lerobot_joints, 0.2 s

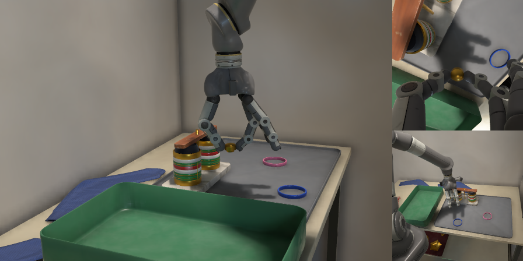R joints -40 41 -44 110 25 54 97, 567 41 141, -1 -1 -100, -74 -67 2, 23, tips 0 -25 175, 30 100 174, 0 21 177, -30 99 175. Torso joints 774. Camera -20 888 433, 61 -75 -25, -78 -63 -2
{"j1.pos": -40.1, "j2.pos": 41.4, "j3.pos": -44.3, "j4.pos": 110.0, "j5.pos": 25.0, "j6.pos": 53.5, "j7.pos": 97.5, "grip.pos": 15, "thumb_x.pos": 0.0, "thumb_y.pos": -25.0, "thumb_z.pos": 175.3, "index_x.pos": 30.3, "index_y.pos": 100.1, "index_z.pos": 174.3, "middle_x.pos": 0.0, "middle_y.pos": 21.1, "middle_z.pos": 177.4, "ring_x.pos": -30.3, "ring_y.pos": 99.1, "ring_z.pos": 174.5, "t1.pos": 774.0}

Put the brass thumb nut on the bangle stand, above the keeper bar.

{"j1.pos": -35.0, "j2.pos": 43.2, "j3.pos": -42.6, "j4.pos": 101.0, "j5.pos": 19.6, "j6.pos": 59.7, "j7.pos": 90.7, "grip.pos": 5, "thumb_x.pos": 0.0, "thumb_y.pos": -18.4, "thumb_z.pos": 173.4, "index_x.pos": 30.3, "index_y.pos": 97.9, "index_z.pos": 175.6, "middle_x.pos": 0.0, "middle_y.pos": 11.0, "middle_z.pos": 174.3, "ring_x.pos": -30.3, "ring_y.pos": 95.6, "ring_z.pos": 175.6, "t1.pos": 774.0}
